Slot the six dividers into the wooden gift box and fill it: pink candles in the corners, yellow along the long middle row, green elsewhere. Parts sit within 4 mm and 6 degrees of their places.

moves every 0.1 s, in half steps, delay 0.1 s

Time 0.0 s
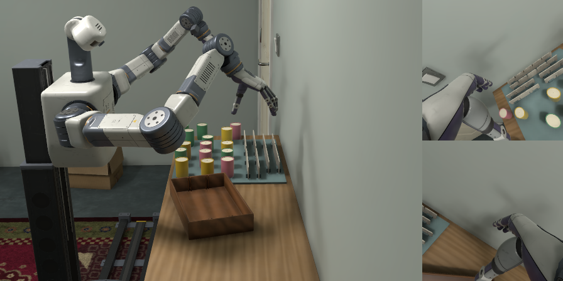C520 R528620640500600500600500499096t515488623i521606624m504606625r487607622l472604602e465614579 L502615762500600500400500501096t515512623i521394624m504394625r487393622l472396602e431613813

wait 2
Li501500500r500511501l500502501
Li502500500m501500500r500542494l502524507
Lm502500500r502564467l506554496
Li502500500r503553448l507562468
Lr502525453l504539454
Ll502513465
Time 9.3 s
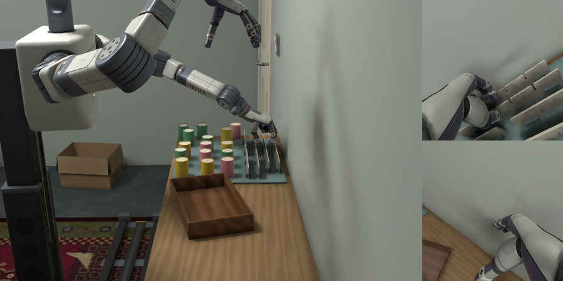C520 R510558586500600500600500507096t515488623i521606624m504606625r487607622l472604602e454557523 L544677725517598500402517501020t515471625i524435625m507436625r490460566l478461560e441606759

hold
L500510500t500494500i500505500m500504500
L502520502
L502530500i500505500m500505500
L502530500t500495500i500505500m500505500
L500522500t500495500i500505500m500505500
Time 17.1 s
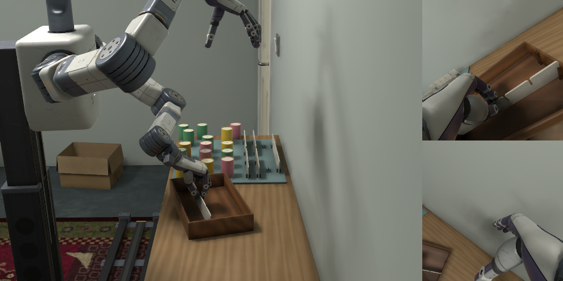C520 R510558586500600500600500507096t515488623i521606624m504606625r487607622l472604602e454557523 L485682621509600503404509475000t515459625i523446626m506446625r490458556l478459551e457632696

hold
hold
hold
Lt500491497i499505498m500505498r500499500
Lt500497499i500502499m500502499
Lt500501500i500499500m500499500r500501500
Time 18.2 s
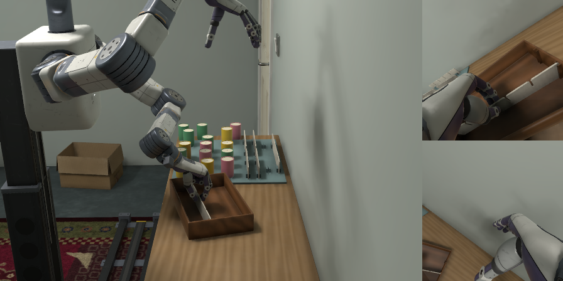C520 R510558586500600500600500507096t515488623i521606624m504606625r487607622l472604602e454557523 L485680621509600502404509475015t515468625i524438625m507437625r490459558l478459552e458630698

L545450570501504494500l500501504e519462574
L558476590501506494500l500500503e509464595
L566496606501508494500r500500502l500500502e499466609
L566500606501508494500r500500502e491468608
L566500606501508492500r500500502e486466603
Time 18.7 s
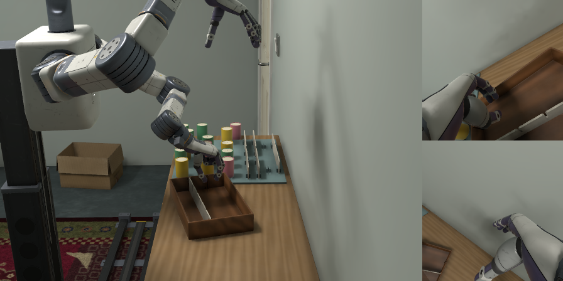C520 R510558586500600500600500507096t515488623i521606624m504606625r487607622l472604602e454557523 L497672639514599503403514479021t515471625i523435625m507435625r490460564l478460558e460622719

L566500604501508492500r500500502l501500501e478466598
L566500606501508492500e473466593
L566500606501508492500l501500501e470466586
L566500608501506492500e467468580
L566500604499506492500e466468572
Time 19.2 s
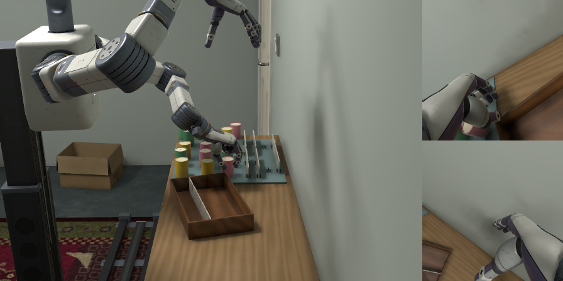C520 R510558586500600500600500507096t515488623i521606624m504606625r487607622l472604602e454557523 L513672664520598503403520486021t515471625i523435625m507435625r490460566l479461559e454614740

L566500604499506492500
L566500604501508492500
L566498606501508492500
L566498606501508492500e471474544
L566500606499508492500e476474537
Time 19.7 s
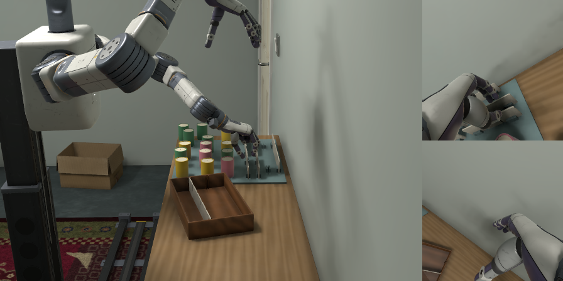C520 R510558586500600500600500507096t515488623i521606624m504606625r487607622l472604602e454557523 L529672688526597502404526491021t515471625i523435625m507435625r490460566l479461559e446608753

L566502606499508492500e481476529
L564504603501506492500
L565506602501506492500
L561512597501506494500
L556518590501506494500
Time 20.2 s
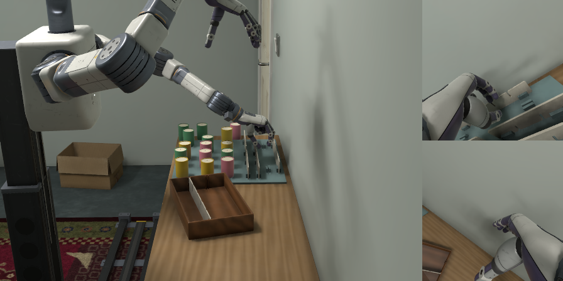C520 R510558586500600500600500507096t515488623i521606624m504606625r487607622l472604602e454557524 L544673712531595501405531497021t515471625i523435625m507435625r490460566l479461559e443604757

L544522570501506494500
L529522545
L513514522
hold
hold
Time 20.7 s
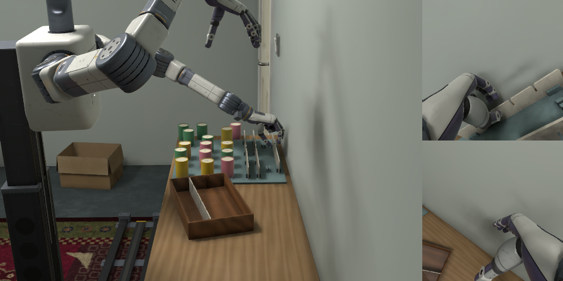C520 R510558586500600500600500507096t515488623i521606624m504606625r487607622l472604602e454557524 L552677725534594500406534500021t515471625i523435625m507435625r490460566l479461559e444605756

L500500500
hold
L502506500t500494500i500505500m500505500
L504516499
L505526497t500494500i500505500
L504532499t500494500i500505500m500505500
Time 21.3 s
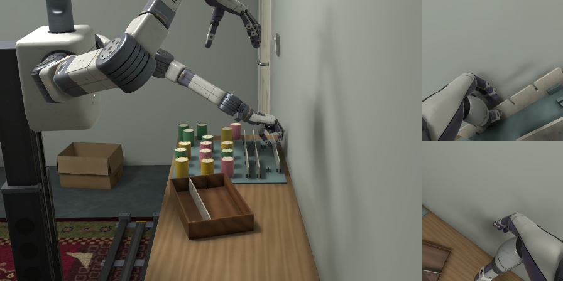C520 R510558586500600500600500507096t515488623i521606624m504606625r487607622l472604602e454557524 L552678725534594500406534500012t515467625i523439625m507439625r490460566l479461559e444607755

L500528498t500494500i500505500m500505500
L500516500t500494500i500505500m500505500
Lt500494500i500506500m500505500
Lt500498500i500506500m500505500
Lt501494498i499503499m500502499r500500499
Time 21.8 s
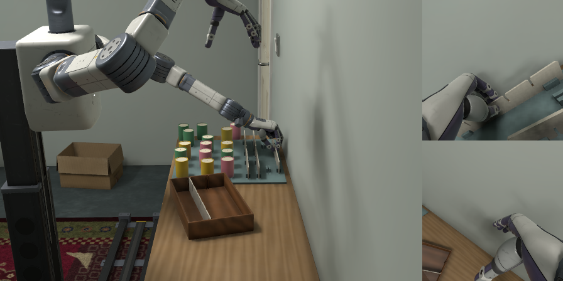C520 R510558586500600500600500507096t515488623i521606624m504606625r487607622l472604602e454557524 L553682725534594500406534500001t515461626i524445626m507445626r490460566l479461559e444610754

Lt501488495i498504497m499503497r500500497l500500498
L500498502t502484494i498507496m499505496e502492502
L500488502i499506496r500500497l501500497e501486504
L502472500t502487495r500500497e498476510
L500456498l501500498e500470514
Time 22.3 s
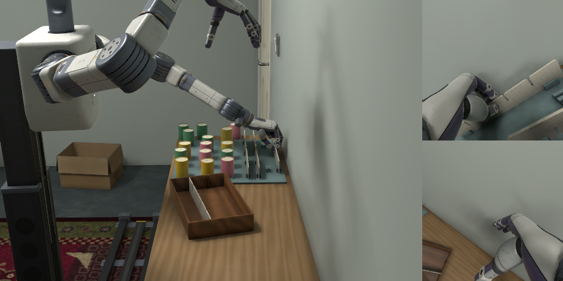C520 R510558586500600500600500507096t515488623i521606624m504606625r487607622l472604602e454557523 L553681725534594500406534500000t515458624i524445626m506445625r490460563l479461557e445608754

L500446498i498507497r500500497l500500498e497466518
L500444500e497462518
L500456502t501488496r500500497l500500498e500470512
L500476500e501480506
Lr500499497l500499498
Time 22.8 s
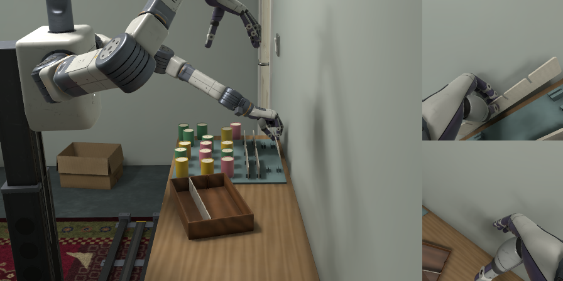C520 R510558586500600500600500507096t515488623i521606624m504606625r487607622l472604602e454557523 L553670725534594500406534500000t515458624i523445625m506445625r490460559l479460554e444601758

hold
hold
L500484498r500499499l500499499
L497464493
L486442471500498502500
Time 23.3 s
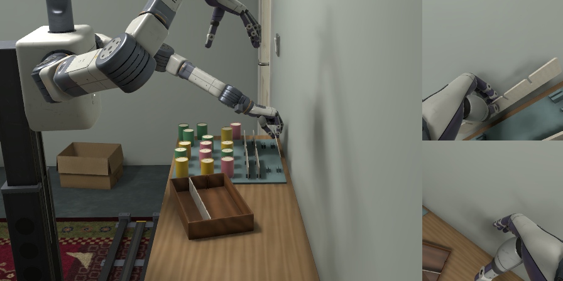C520 R510558586500600500600500507096t515488623i521606624m504606625r487607622l472604602e454557523 L553667725534594500406534500000t515458624i523445625m506445625r490459557l478459552e444599758

L470438445499496504500r499499499l500499499
L455452414501494506500
L445476398501492508500e511494492
L443494390501492508500e524500479
L443500388501492508500
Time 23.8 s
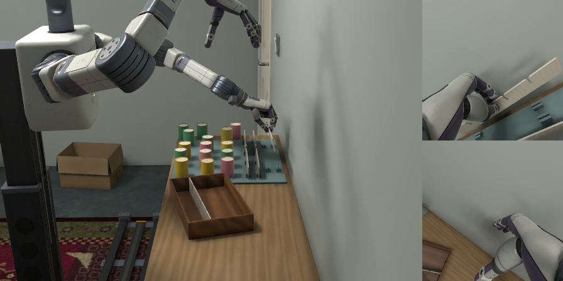C520 R510558586500600500600500507096t515488623i521606624m504606625r487607622l472604602e454557523 L543658706530595502405530495000t515458624i523445625m506445625r490458556l478458551e445596758

L441502387503492509500
L441502387503492509500
L443500388501492508500e545512446
L443498388501492508500
L441500387500490510500t500488496r500499500
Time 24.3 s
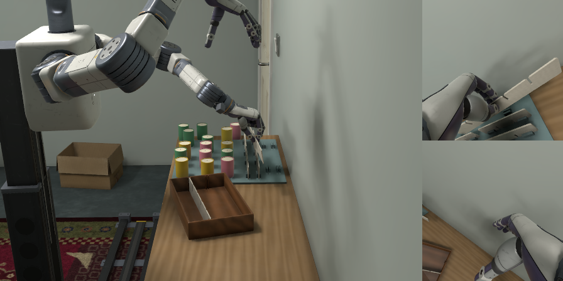C520 R510558586500600500600500507096t515488623i521606624m504606625r487607622l472604602e454557524 L529658680524597505404524489000t515458624i523445625m506445625r490458556l478458551e455599747

L441500387502490511500
L441500387503490509500e548518413
L441500385503492509500e545516406
L441500387501492508500e540518401
L443502388501492508500e533524396
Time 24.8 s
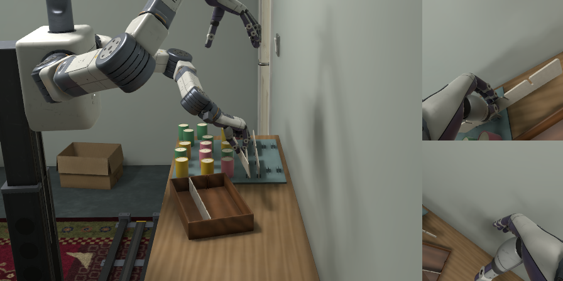C520 R510558586500600500600500507096t515488623i521606624m504606625r487607622l472604602e454557523 L515659654516598507403518482000t514458625i523445625m506445625r490457556l478458551e465604727

L443506390501492508500e528524391
L446514394503492509500
L449526403503492509500
L453538412501492506500
L464542435
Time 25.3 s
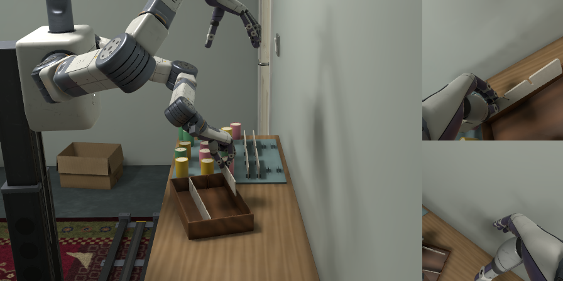C520 R510558586500600500600500507096t515488623i521606624m504606625r487607622l472604602e454557524 L502663630510599509404512476000t514458625i523445625m506445625r490457556l478458551e469611703

L478536458499498504500
L491522482
hold
hold
hold
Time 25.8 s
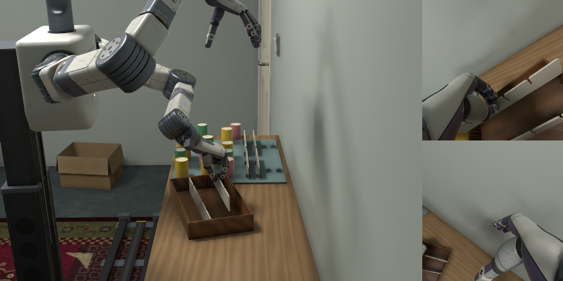C520 R510558586500600500600500507096t515488623i521606624m504606625r487607622l472604602e454557524 L499668625508599509404510475000t514459625i523445625m506445625r490457556l478458551e468614697

hold
L502502498500498500500
L502506498500496502500
L502510498499496504500e501498492
L502508498501496504500
L504506499
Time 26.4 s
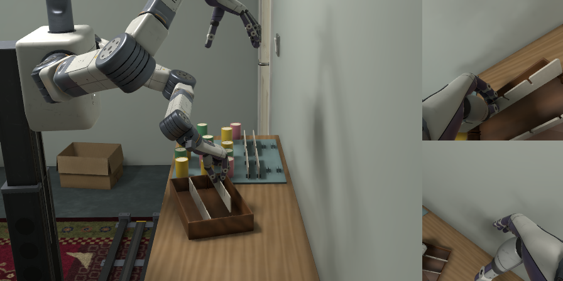C520 R510558586500600500600500507096t515488623i521606624m504606625r487607622l472604602e454557524 L499669624506599510404508473000t514459625i523445625m506445625r490457556l478458551e468614696

hold
hold
hold
L498502502
L498506502498500502500
L498512502
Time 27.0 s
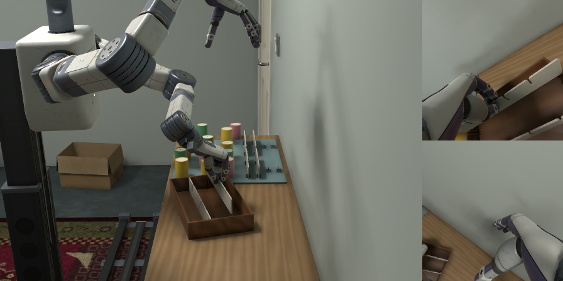C520 R510558586500600500600500507096t515488623i521606624m504606625r487607622l472604602e454557524 L499670624505599510404508472000t514459625i523445625m506445625r490457556l478458551e467614695

L500514500
L500516500
L500516498
L500512500
hold
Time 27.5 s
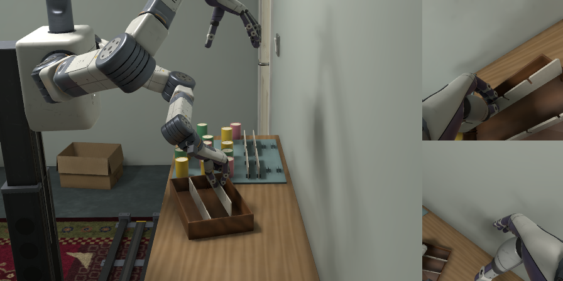C520 R510558586500600500600500507096t515488623i521606624m504606625r487607622l472604602e454557524 L499673624505599509404507472000t514459625i523445625m506445625r490457556l478458551e467616695

hold
hold
L500508500
L500516500
L500526500
L500530498
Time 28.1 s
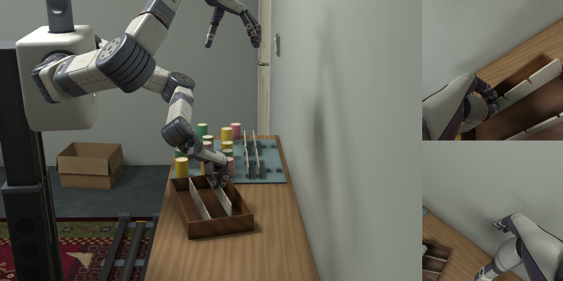C520 R510558586500600500600500507096t515488623i521606624m504606625r487607622l472604602e454557524 L499675624505599509404507472000t514459625i523445625m506445625r490457556l478458551e466618695

L500534500
L500532500
L500528500
L500522500
hold
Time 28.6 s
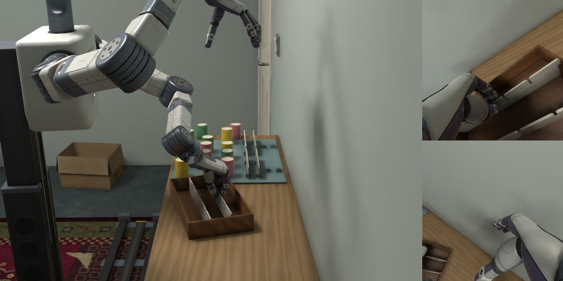C520 R510558586500600500600500507096t515488623i521606624m504606625r487607622l472604602e454557524 L499682624505599509404507472000t514459625i523445625m506445625r490457556l478458551e464621695

hold
L500502500
hold
hold
Lt500494498i500503499m500503499
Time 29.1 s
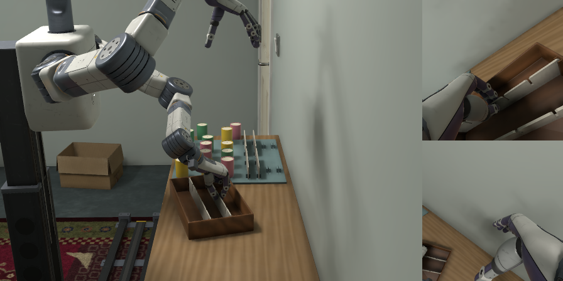C520 R510558586500600500600500507096t515488623i521606624m504606625r487607622l472604602e454557524 L499683624505599509404507472000t514459625i523445625m506445625r490457556l478458551e464621695

Lt501500500i500500501m500501500
Lt500502500i500498500m500498500
L500500500t500504500i500496500m500496500
L500488500t500512499i501487500m500489500r500501502l500501501e506488499
L502470502t500512499i500489499m500490500r500503503l501503503
L508444515500502500500t500508500i500495500m500495500r500502506l500502504
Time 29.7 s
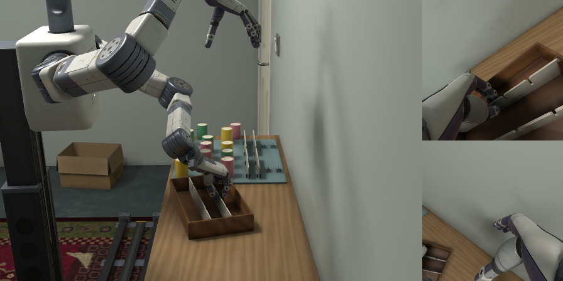C520 R510558586500600500600500507096t515488623i521606624m504606625r487607622l472604602e454557523 L499682624505599509404507472014t515466624i524437626m506438625r490458557l478458551e465619695

L517432535500504500500r500501504l501502506
L532446566500506502500
L544472590498510502500r500500502l501500504e505466598
L552494608495512503500r500500502e494470611
L552498608495512503500r500500502e486470611
